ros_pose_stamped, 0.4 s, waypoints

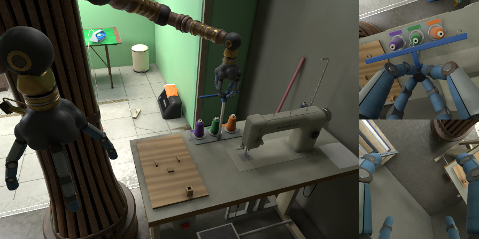R 678 -2 553, 0 0 -100, 0 100 0, 195, tips 0 -110 179, 109 0 179, 0 109 179, -109 0 179. L 227 794 311, 1 0 -100, -35 93 0, 21, tips 0 20 178, 20 0 179, 0 -20 178, -21 0 179. Base. Camera 1165 37 1010, -71 37 -60, 45 89 3
right_pose: {position: {x: 0.6785, y: -0.0022, z: 0.5530}, orientation: {x: 0.000, y: -1.000, z: 0.001, w: 0.001}}
right_gripper: {position: 0.1954}
right_thumb: {thumb_x: 0.0000, thumb_y: -0.1096, thumb_z: 0.1789}
right_index: {index_x: 0.1094, index_y: 0.0000, index_z: 0.1790}
right_middle: {middle_x: 0.0000, middle_y: 0.1094, middle_z: 0.1790}
right_ring: {ring_x: -0.1094, ring_y: 0.0000, ring_z: 0.1790}
left_pose: {position: {x: 0.2270, y: 0.7941, z: 0.3106}, orientation: {x: -0.180, y: 0.984, z: 0.000, w: 0.004}}
left_gripper: {position: 0.0208}
left_thumb: {thumb_x: 0.0000, thumb_y: 0.0204, thumb_z: 0.1784}
left_index: {index_x: 0.0198, index_y: -0.0002, index_z: 0.1787}
left_middle: {middle_x: -0.0004, middle_y: -0.0200, middle_z: 0.1785}
left_ring: {ring_x: -0.0206, ring_y: 0.0002, ring_z: 0.1787}
base: {forward: 0.0000, left: 0.0000, turn_left: 0.000}

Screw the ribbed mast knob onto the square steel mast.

right_pose: {position: {x: 0.6783, y: -0.0020, z: 0.5529}, orientation: {x: 0.000, y: -1.000, z: 0.001, w: 0.000}}
left_pose: {position: {x: 0.2270, y: 0.7950, z: 0.3106}, orientation: {x: 0.205, y: 0.979, z: 0.000, w: 0.000}}
left_gripper: {position: 0.0065}
left_thumb: {thumb_x: 0.0000, thumb_y: 0.0064, thumb_z: 0.1713}
left_index: {index_x: -0.0002, index_y: 0.0018, index_z: 0.1666}
left_middle: {middle_x: 0.0016, middle_y: -0.0010, middle_z: 0.1675}
left_ring: {ring_x: 0.0004, ring_y: -0.0008, ring_z: 0.1667}
base: {forward: 0.0000, left: -0.0001, turn_left: 0.000}
